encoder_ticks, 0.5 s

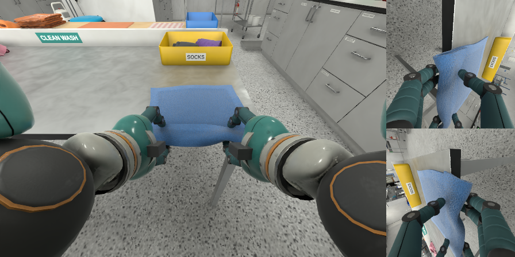R joints 91 29 -128 130 7 -91 -34, 378 -86 810, 78 10 -62, -63 0 -78, 20, tips 0 -19 146, 12 20 147, -12 17 147. L joints 89 29 -123 128 9 -90 -37, 379 71 806, 75 -10 -65, 65 1 76, 23, tips 0 23 146, 12 -17 147, -12 -18 147. Torso joints 483. Base. Head 0 48. Camera 187 0 1036, 67 0 -74, 0 -100 0
3085,2375,595,3523,2127,1008,1666,20,0,-19,146,12,20,147,-12,17,147,3065,2377,643,3504,2155,1028,1624,23,0,23,146,12,-17,147,-12,-18,147,483,0,0,2048,2048,2593

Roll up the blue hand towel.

3086,2374,598,3539,2130,991,1666,0,0,-8,146,12,11,147,-12,7,147,3067,2376,648,3521,2160,1011,1625,3,0,12,145,12,-6,147,-12,-7,147,483,0,0,2048,2047,2593
